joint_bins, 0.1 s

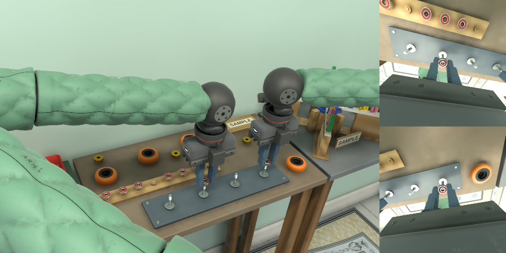R joints 92 24 -90 113 91 -90 67, 629 72 64, 0 0 -100, 37 -93 0, 21. L joints 117 58 -119 133 97 -77 92, 561 238 64, 0 0 -100, 37 -93 0, 21. Torso joints 466. Camera -79 365 667, 81 -10 -57, -9 -99 6

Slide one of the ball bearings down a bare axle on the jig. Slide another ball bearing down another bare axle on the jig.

128 128 128 128 127 128 128 19 127 128 128 128 127 128 128 19 128
